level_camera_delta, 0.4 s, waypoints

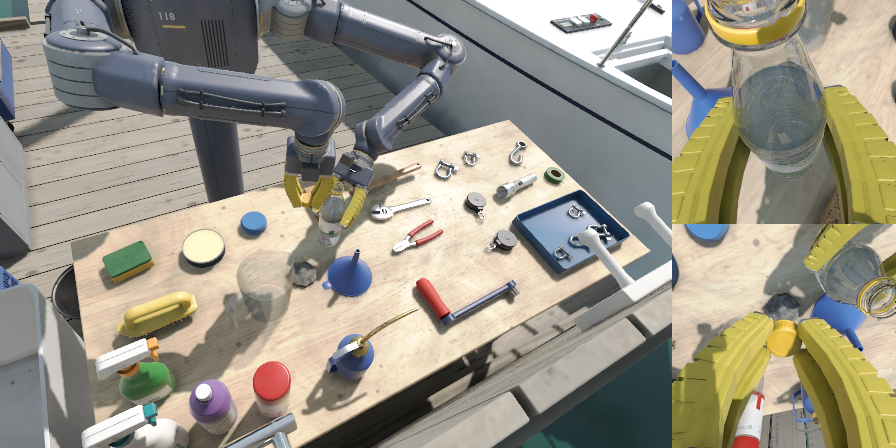R 13 629 523, 0 100 0, 100 0 4, 18. L 77 740 558, -41 50 -76, -88 0 47, 57. Camera 1748, 10 80 59, 99 -12 0

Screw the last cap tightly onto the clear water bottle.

R550450510500439500492 L500510500500500500495
